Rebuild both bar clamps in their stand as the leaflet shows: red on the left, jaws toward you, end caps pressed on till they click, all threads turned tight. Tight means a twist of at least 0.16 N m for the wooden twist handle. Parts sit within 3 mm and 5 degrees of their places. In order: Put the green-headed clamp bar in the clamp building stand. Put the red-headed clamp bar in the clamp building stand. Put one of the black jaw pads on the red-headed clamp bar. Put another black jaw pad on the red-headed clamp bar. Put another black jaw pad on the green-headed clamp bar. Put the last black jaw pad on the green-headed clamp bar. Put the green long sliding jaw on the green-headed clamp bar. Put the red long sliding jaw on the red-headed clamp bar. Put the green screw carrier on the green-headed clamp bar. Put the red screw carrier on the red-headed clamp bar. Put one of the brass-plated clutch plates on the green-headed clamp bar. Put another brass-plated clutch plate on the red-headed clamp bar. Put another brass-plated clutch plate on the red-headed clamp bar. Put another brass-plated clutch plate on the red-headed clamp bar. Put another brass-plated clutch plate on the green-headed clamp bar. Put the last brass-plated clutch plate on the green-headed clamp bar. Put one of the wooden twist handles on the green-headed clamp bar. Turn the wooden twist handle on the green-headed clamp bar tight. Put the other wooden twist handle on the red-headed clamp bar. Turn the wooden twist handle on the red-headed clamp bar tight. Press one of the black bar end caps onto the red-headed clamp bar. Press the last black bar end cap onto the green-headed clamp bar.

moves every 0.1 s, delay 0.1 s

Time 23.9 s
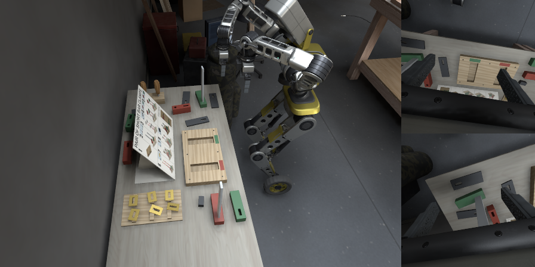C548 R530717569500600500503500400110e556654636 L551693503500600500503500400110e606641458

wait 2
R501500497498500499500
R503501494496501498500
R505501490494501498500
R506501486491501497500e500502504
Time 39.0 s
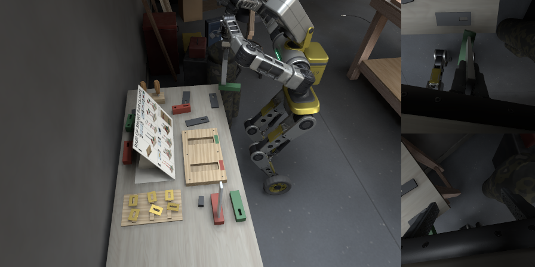C548 R531701651460591513531500595110e599681691 L537710587500600500514500599009e552662517

R500491500e500491500 L500488499e500491500
L500495500
hold
hold
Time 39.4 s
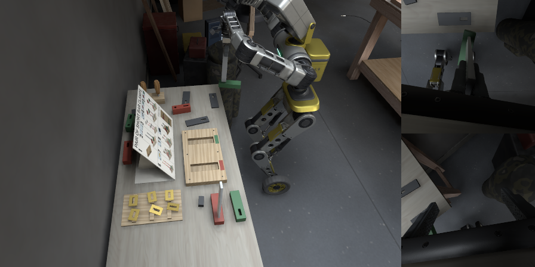C548 R531697651460591513531500595110e600676691 L537706587500600500514500599009e552658517

hold
B500500501
B499500507
B498500516
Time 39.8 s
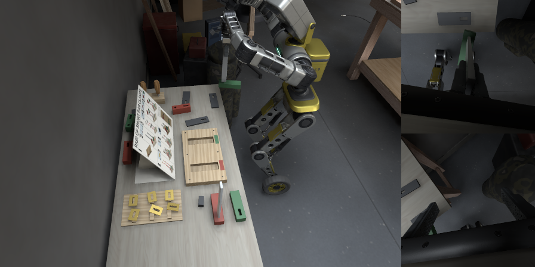C548 R531697651460591513531500595110e599676691 L537706587500600500514500599009e552658517

B497500527
R500499499 L500497499 B496500538
B495500547
R500500499 L501497498 B494500555
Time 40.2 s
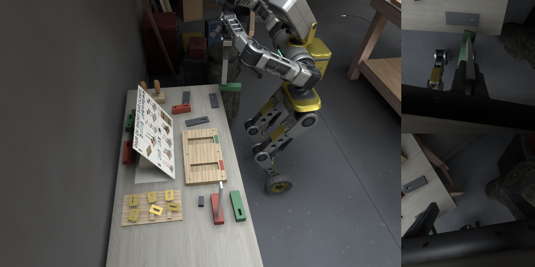C548 R525697642459591509522500597110e591676688 L536706578500600500505500600009e557658511

R500500499 B493499562
B492499568
B491499573
B491500577
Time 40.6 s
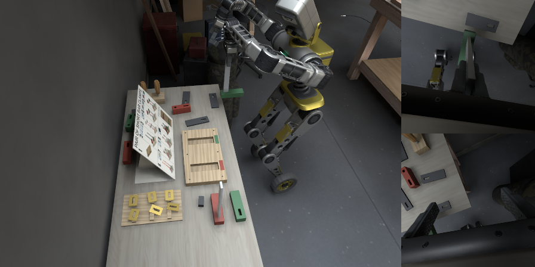C548 R515697620458591501503500600110e572676679 L539706560500600500486500599009e571658499

B491500579
B491499580
B491499579
B491499577
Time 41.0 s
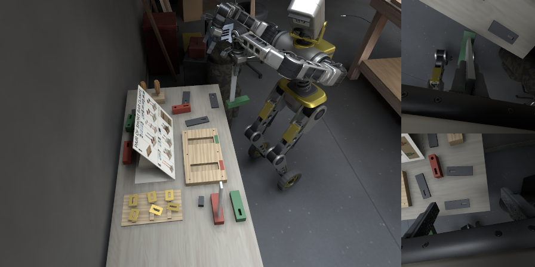C548 R509697591459591491479500598110e550676662 L546706538500600500462500593009e592658487

B492500573
B492500568
B493500562
B494499555
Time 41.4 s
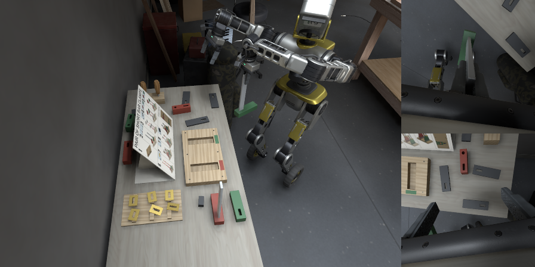C548 R509697564462591483459500591110e534676642 L558706521500600500443500582009e614658480

B495499547
B496500538
L500497501 B497500528
B498500517
